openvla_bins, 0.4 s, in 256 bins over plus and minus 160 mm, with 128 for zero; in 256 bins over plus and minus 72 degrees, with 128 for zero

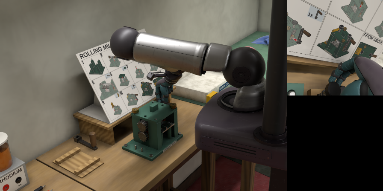R 85 30 1584, 6 91 41, -37 -36 86, 24, tips 15 28 124, 25 66 125, 6 67 126, -10 42 56, -22 42 51. Camera 798, -6 -91 -42

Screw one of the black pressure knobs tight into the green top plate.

123 89 103 126 89 111 24 128 128 128 128 128 128 128 128 128 128 128 128 128 128 128
